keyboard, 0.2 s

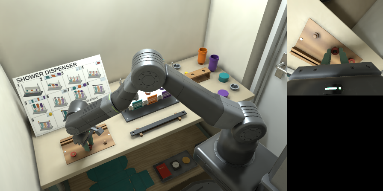R -277 876 636, 0 100 0, -34 0 -94, 25. Base. Camera 907, -2 67 74, 100 3 0

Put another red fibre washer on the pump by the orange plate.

> d7 r24 w7 x24
